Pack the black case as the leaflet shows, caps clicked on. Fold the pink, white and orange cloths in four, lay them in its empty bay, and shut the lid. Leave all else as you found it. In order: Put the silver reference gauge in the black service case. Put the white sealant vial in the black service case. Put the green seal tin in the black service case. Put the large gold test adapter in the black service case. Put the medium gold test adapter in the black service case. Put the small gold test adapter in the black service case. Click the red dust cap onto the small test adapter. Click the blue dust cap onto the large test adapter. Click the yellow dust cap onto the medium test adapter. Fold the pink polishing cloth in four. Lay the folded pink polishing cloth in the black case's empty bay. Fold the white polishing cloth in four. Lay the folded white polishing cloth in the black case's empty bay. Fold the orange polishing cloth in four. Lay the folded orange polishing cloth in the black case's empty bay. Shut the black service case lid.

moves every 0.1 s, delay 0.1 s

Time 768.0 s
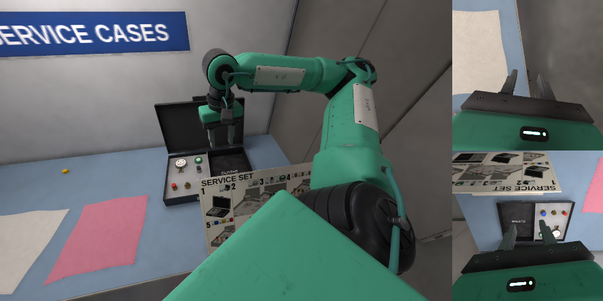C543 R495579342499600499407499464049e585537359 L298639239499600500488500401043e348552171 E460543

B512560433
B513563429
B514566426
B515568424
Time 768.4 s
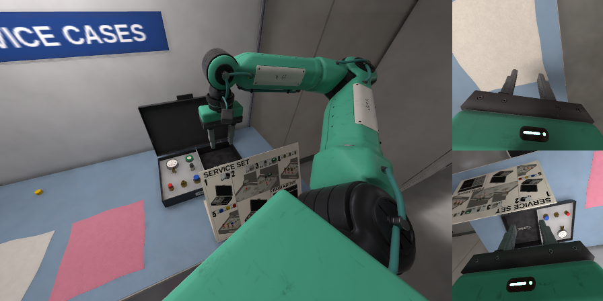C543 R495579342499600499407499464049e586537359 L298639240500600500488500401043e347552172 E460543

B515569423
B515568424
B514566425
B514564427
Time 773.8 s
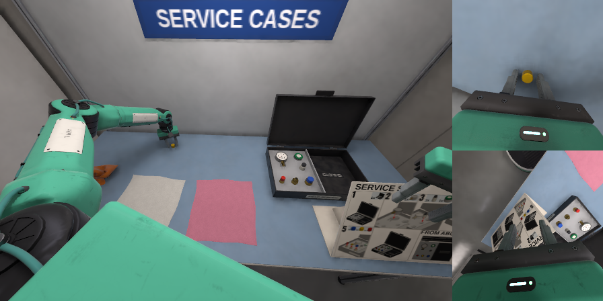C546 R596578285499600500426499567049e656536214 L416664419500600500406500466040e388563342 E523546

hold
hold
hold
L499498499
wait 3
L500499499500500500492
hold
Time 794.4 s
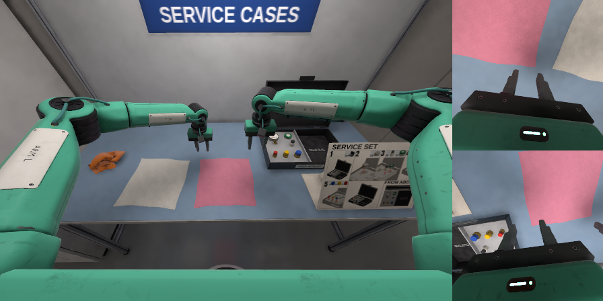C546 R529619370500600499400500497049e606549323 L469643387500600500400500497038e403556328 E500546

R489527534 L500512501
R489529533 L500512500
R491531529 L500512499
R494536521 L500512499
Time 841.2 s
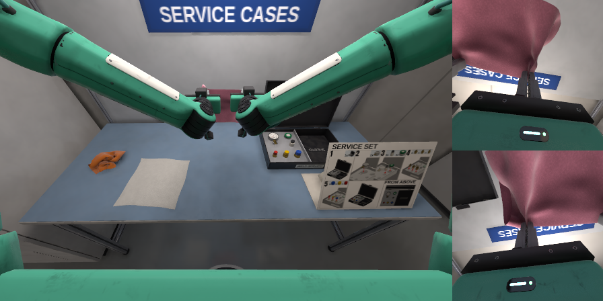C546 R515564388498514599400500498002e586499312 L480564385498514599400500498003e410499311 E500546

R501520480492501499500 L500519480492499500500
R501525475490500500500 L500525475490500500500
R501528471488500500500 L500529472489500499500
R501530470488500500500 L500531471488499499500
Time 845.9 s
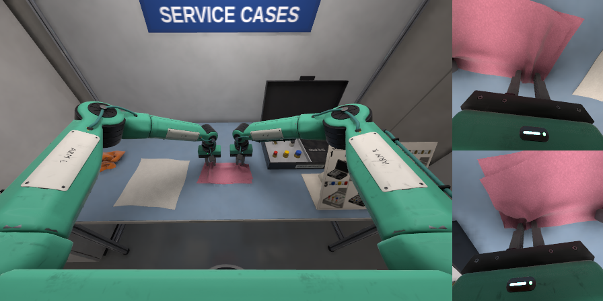C546 R517663383500600499400500498017e580562332 L478664381500600500400500497027e414560331 E500546

R502500499 L496500499
R502500499500500500505 L496500499500500500509
R503501498 L496500499
R503501498500500500506 L496500499501500500509
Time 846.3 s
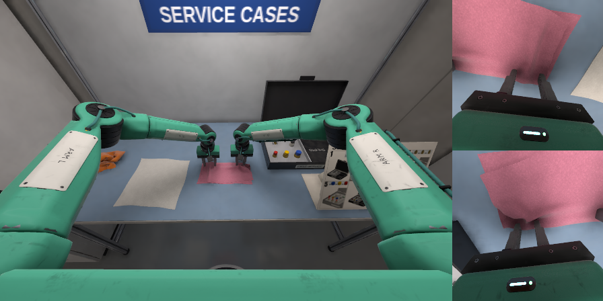C546 R518664383500600499400500498028e581562332 L476664381500600500400500497046e413561331 E500546

R502501499 L496500499
R502500499500500500506 L496500499500500500510
R502500499 L496500499
R503501499 L496500499
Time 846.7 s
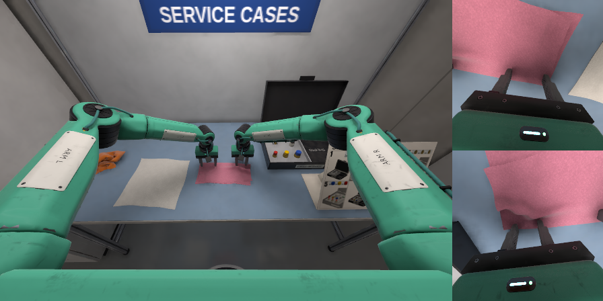C546 R518665383500600499400500498040e582563332 L475665381500600500400500497065e412560331 E500546

hold
hold
hold
R501497499 L499496499
R501493499 L499490499
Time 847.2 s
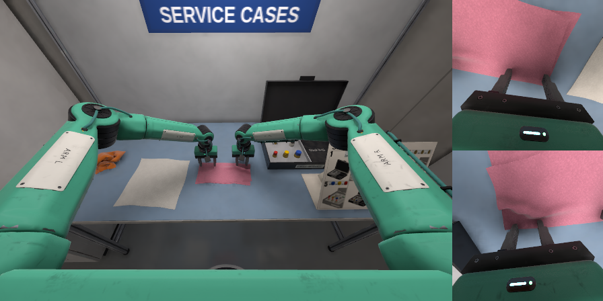C546 R519665383500600499400500498040e582562332 L474665381500600500400500497065e411560331 E500546

R500485499 L500480499
R500477498501500500503 L499472497
R499472496 L494466495
R498470494500500500513 L488464492
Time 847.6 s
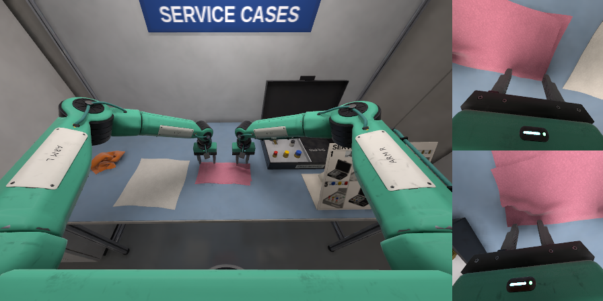C546 R519657382500600500400500498043e585557331 L473655380500600500400500497065e407553329 E500546

R496470491 L481465490
R495470488500500500512 L477468489
R494471486 L476469488e477480488
R494472486499500500509 L477469487e478480487
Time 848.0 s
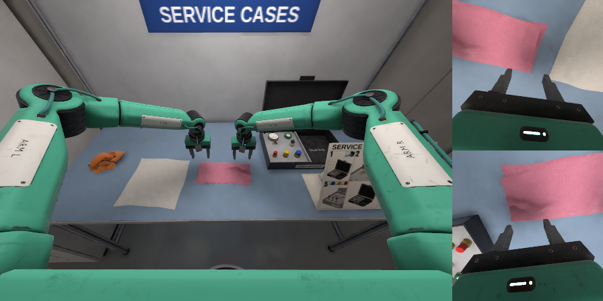C546 R517644378500600500400500498068e588548330 L464641376500600501400500497065e396543324 E500546

R494475487 L480472489e480484487
R495479488500500500503 L483477491
R497485492e499491499 L487484493
R498491495e497494500 L492489495
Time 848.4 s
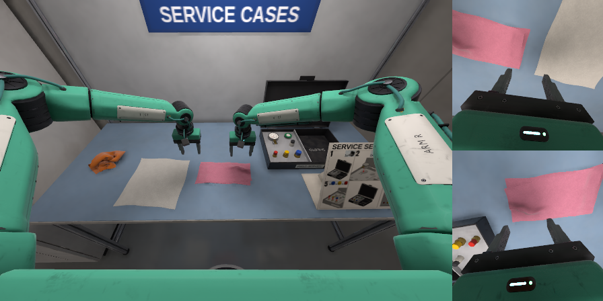C546 R515635374500600500400500498080e589543330 L457630373500600501400500497065e389537319 E500546

R499496497
hold
R501499499
hold
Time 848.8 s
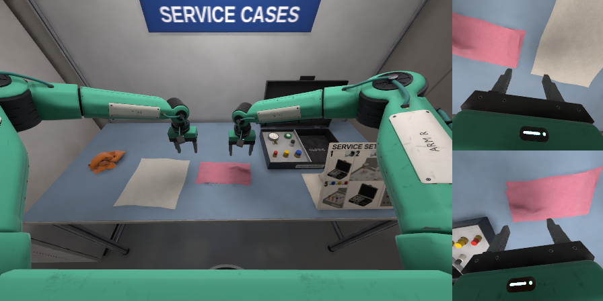C546 R515633373500600500400500498080e589541329 L454628372500600500400500497065e387536318 E500546

hold
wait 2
L500498498
hold
hold
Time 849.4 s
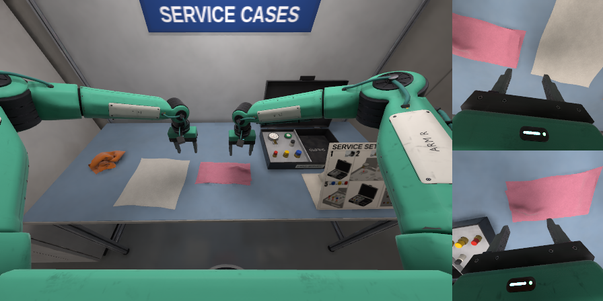C546 R515633373500600500400500498080e589541329 L454628371500600500400500497065e386536318 E500546

hold
R498501498
R495503498500500500503
R490507497500501500500
R485511496
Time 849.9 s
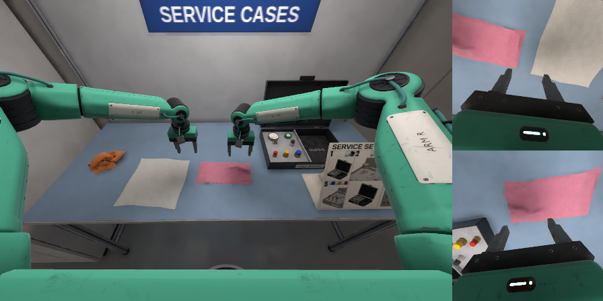C546 R512635372500600499400500499083e587542330 L454628371500600500400500497065e386536318 E500546

R481514495500501500500
R478515496501502500505
R478517495 L501499499
R478518495500501500500
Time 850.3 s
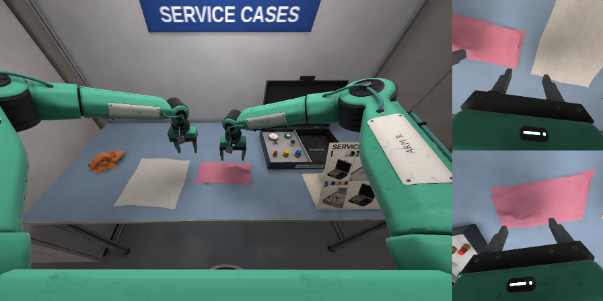C546 R503642371501600500400501501088e578547332 L454628371500600500400500497065e387536318 E500546

R481519496500502501500
R485522496
R491525497e484517503
R495526498501500500503
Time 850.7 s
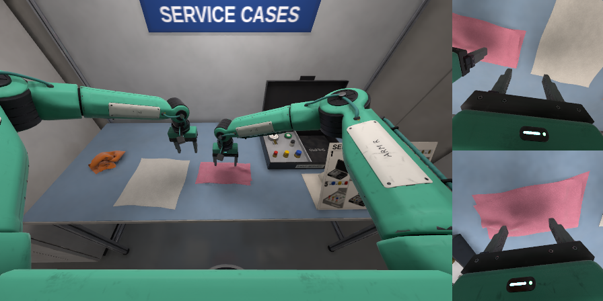C546 R496652369500600499400500503088e571554334 L455628371500600500400500497065e387536318 E500546

R499524498
R501520498
R501514499
R501508499
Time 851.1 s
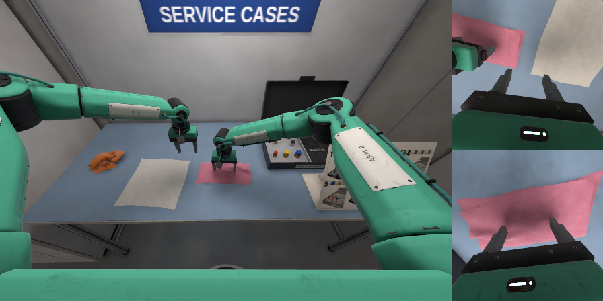C546 R495661369500600500400500503091e569560334 L454628371500600500400500497065e387536318 E500546

R501503499
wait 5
R501499499
hold
hold
R501500499
R501502499
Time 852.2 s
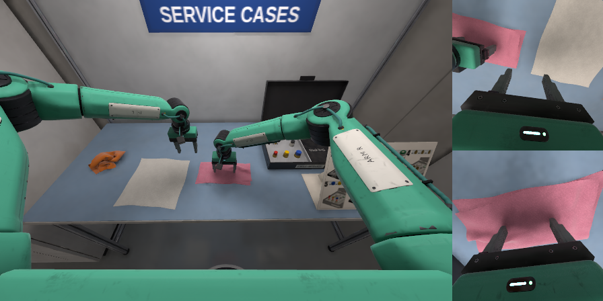C546 R496663369500600500400500503091e569560334 L454628371500600500400500497065e387536318 E500546

R501503499
R501503499
R501503499
R501503499
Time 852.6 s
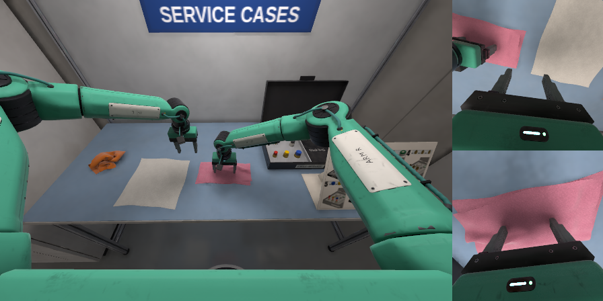C546 R496664369500600500400500503091e568562334 L454628371500600500400500497065e387536318 E500546

R501503499500500500497
R501504499
R501504499500500499495
hold
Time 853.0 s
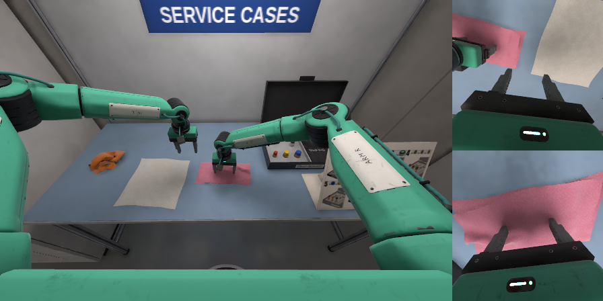C546 R495665370499600500400499503083e568562335 L454628372500600500400500497065e387536318 E500546

R502503499
hold
R502503499500500499493
hold
hold
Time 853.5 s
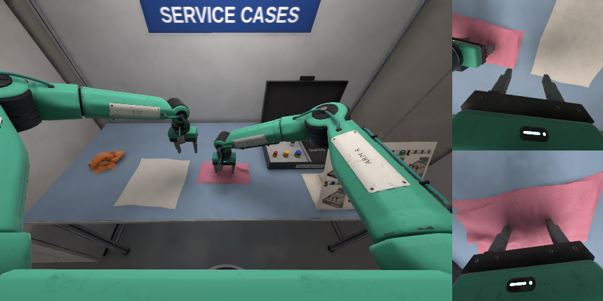C546 R495665370499600500400499502076e568562334 L455628372500600500400500497065e387536318 E500546

hold
R502503498500500499493
hold
hold
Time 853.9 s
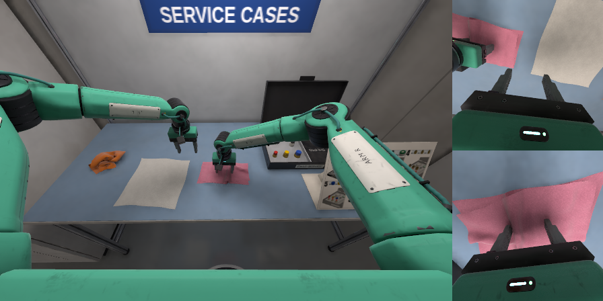C546 R495665370499600500400499502069e568562334 L455628372500600500400500497065e387536318 E500546

hold
R502503498500500499494
hold
hold
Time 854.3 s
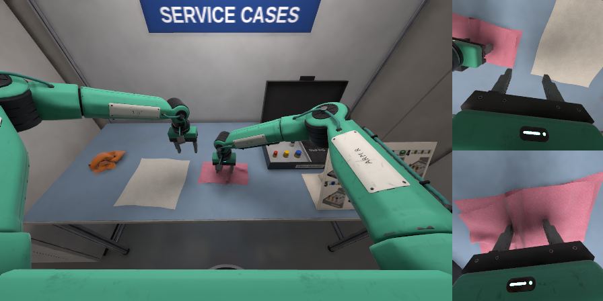C546 R496665370500600500400500502064e568562334 L455628371500600500400500497065e387536318 E500546

R502504498
R502504498499500499493
R502503498
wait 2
R502504498500500500494
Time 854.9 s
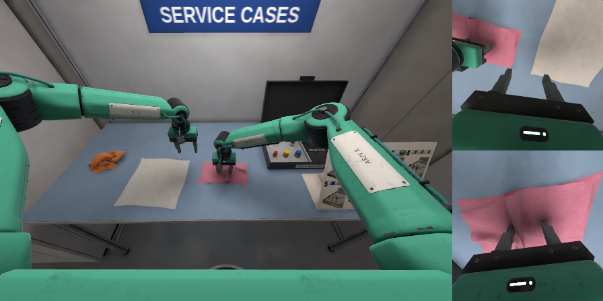C546 R495665370500600500400500502057e568562334 L454628371500600500400500497065e387536318 E500546

hold
R502503498
R502503499500500499500
R502503499500500499493
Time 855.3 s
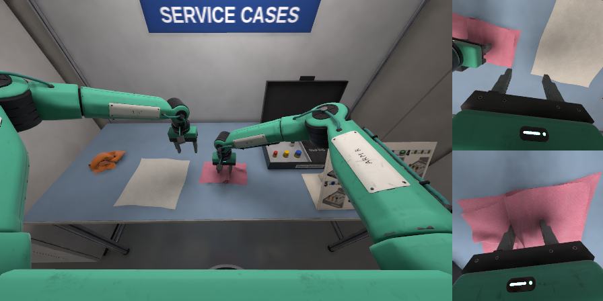C546 R495665370499600500400499502051e568562334 L454628371500600500400500497065e387536318 E500546

R502504498
R502503498
hold
R502503498500501499493
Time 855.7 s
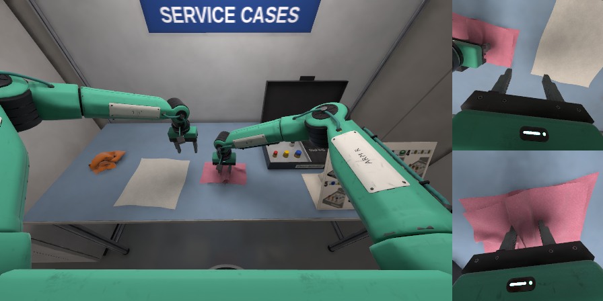C546 R495665370500600500400500502044e568562334 L455628371500600500400500497065e387536318 E500546

R502504498
hold
R502503498
R502503498500500500494
hold
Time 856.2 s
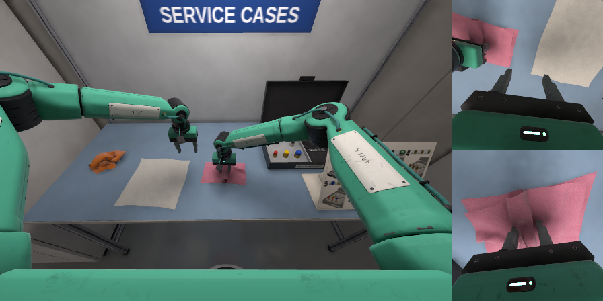C546 R495665370500600500400500503032e568562334 L455628371500600500400500497065e387536318 E500546

hold
hold
R502503498500499499493
hold
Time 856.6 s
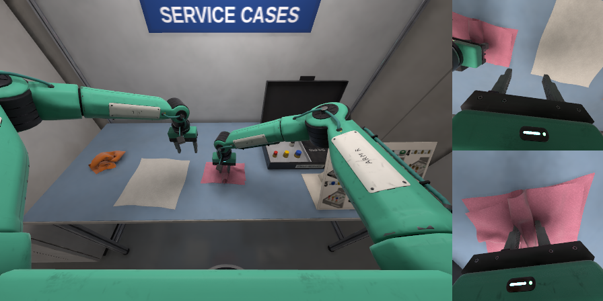C546 R496665370500600501400500503025e568562334 L455628371500600500400500497065e387536318 E500546

hold
R502504499
R502504499499500500493
R502503498
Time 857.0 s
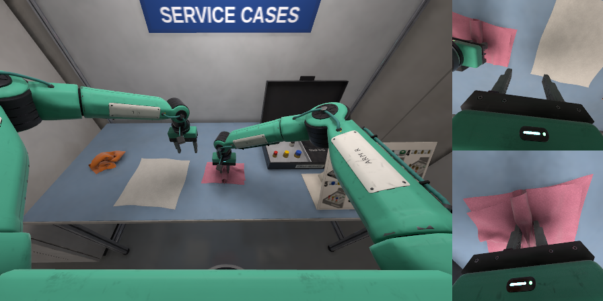C546 R496665370500600500400500502019e568562335 L455628372500600500400500497065e387536318 E500546

hold
hold
R501504498500500499493
hold
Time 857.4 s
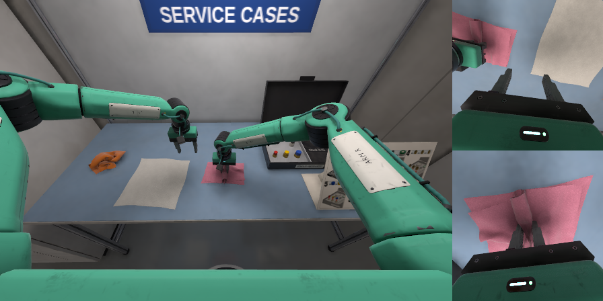C546 R496665370500600500400500502013e568562334 L454628371500600500400500497065e387536318 E500546

R501503498
hold
R502503498500500500495
hold
R502504498500500500503
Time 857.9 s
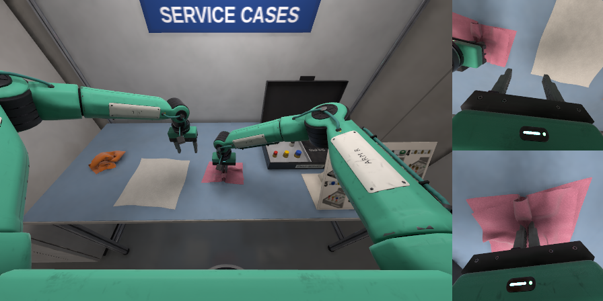C546 R496665370500600500400500502006e568562334 L455628371500600500400500497065e387536318 E500546

hold
R502503498500500500495
hold
hold
R501504498
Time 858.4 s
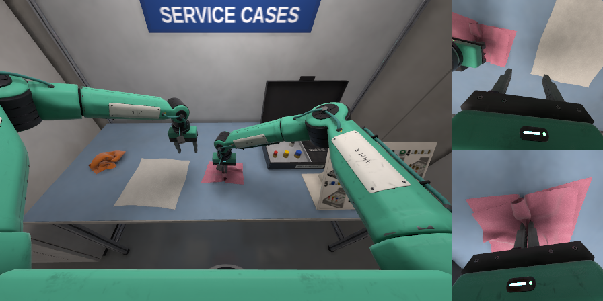C546 R496665370499600500400499502004e568562334 L455628371500600500400500497065e387536318 E500546

hold
R502503498
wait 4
R501500498
R501496498
R501488499
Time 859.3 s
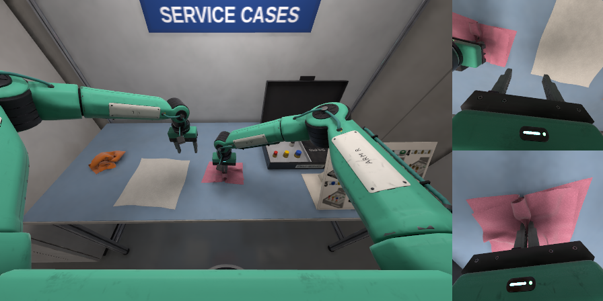C546 R496664369500600500400500502004e569562334 L455628371500600500400500497065e387536318 E500546

R501479499
R501473499
R500470499
R500469499
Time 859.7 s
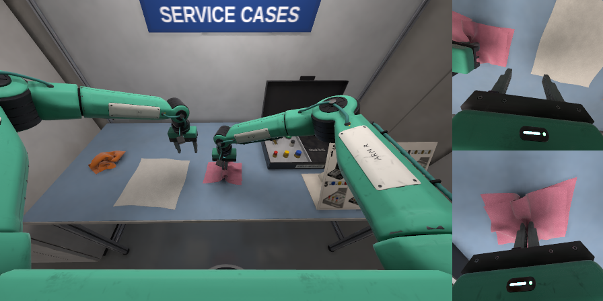C546 R496653369500600500400500502004e571555334 L454628371500600500400500497065e387536318 E500546

R501470499
R504470501
R505470502
R506474503500500505500
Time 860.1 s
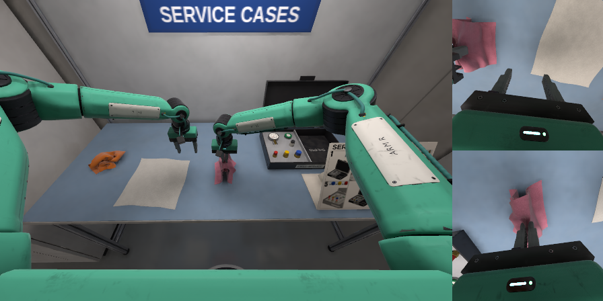C546 R497640370500600500400500502004e574548333 L454628371500600500400500497065e387536318 E500546

R507477505500499511500e526495495
R508480505499499514500
R509481506499499515500
R510481507500498515500
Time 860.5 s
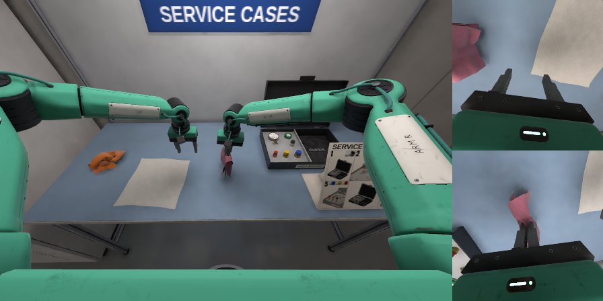C546 R500631373481598499402481501004e588546330 L454627371500600500400500497065e386536318 E500546

R511481507500498515500
R510483507500499514500
R508486505500499512500
R506490503500499508500
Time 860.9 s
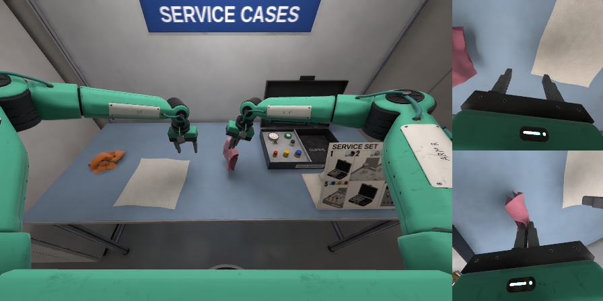C546 R504624376461592499408461499004e600551326 L454627371500600500400500497065e386536318 E500546

R503494501500499505500
R501496500500500503500
hold
hold
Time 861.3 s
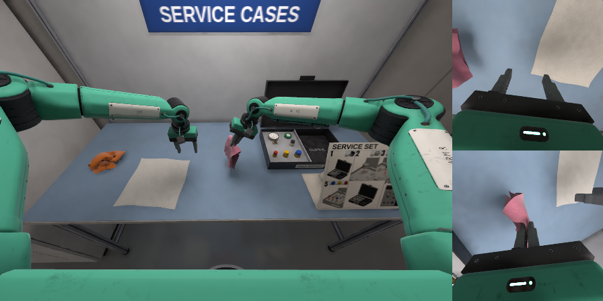C546 R505622377457590499410457499004e603552325 L454628371500600500400500497065e386536318 E500546

hold
hold
hold
hold
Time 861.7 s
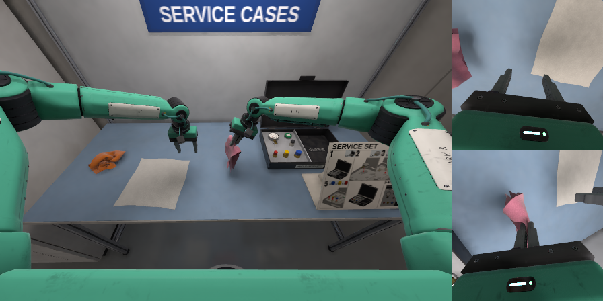C546 R505622377457590499410457499004e603552325 L454628371500600500400500497065e386536318 E500546

R499499499
hold
hold
hold
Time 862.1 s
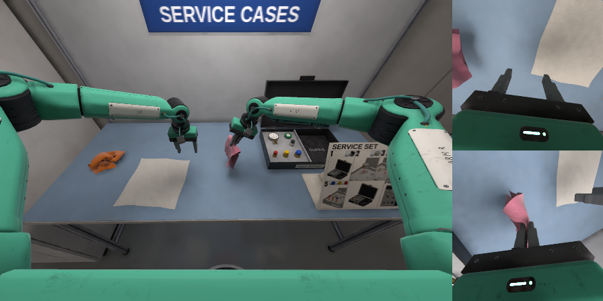C546 R504622377457590499410457499004e603552325 L454628371500600500400500497065e386536318 E500546

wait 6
R501495498e498496501 L500495499e502497502
R501487498e498488501 L500487499e502489502
R500479499e498482501 L500479499e502482502
R500475499e497479501 L500475498e502479501
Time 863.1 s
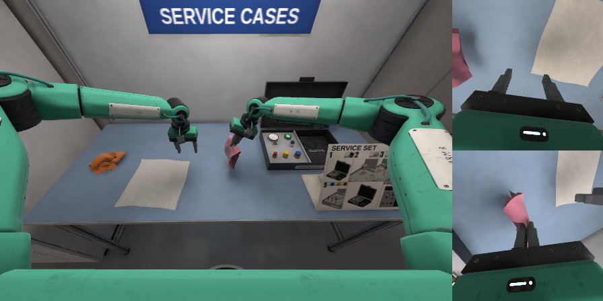C546 R504623377457590498410457499004e603552325 L454628371500600500400500497065e386536317 E500546

R500474499e498480501 L500474498e501480501
R500477498e498482501 L500477499e502482502
R500483499e497484502 L501483499e503484503
R500492499 L501492499e503492503
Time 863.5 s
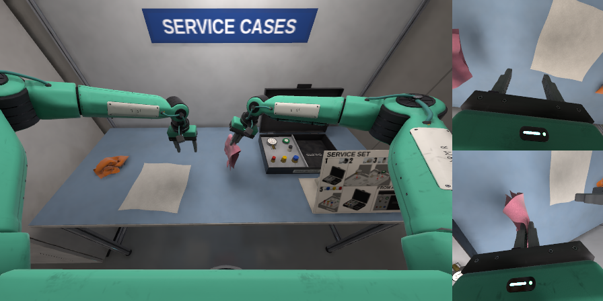C546 R504621377457590499410457499004e603551325 L454626371500600500400500497065e386535317 E500546

hold
hold
hold
hold
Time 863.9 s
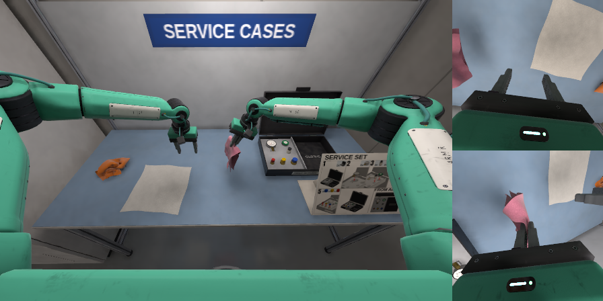C546 R504623377457590498410457499004e603552325 L454628371500600500400500497065e386536317 E500546

hold
B500499500
B503493500
B506485501
